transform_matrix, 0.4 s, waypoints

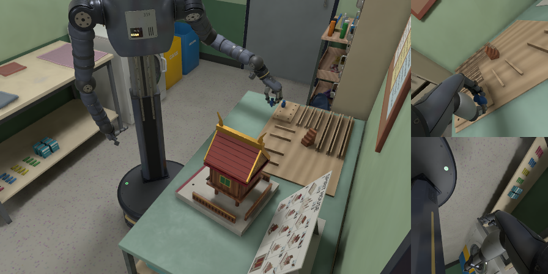R -157 -171 625, -63 68 -39, -27 -65 -71, 96, tips 15 -12 123, 21 106 124, 4 106 125, -13 107 122, -28 104 102. L 219 621 937, 5 5 -100, -71 -70 -7, 16, tips 15 -29 124, 24 -60 126, 6 -61 125, -10 -43 56, -22 -42 51. Base. Camera 1463 -147 1821, -75 24 -62, 30 95 1
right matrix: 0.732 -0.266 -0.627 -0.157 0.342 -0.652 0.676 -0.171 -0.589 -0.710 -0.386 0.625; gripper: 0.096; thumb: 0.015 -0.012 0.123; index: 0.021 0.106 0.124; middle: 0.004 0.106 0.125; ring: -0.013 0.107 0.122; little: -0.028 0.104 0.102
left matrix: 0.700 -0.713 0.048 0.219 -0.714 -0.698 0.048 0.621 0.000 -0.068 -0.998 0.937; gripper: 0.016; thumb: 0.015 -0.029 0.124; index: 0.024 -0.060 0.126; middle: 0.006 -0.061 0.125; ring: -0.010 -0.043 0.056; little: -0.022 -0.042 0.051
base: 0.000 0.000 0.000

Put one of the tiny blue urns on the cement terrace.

left matrix: 0.416 -0.907 0.059 0.300 -0.909 -0.415 0.026 0.501 0.001 -0.065 -0.998 0.937; gripper: 0.002; thumb: 0.017 -0.046 0.119; index: 0.022 -0.051 0.123; middle: 0.006 -0.054 0.122; ring: -0.010 -0.043 0.055; little: -0.021 -0.042 0.051
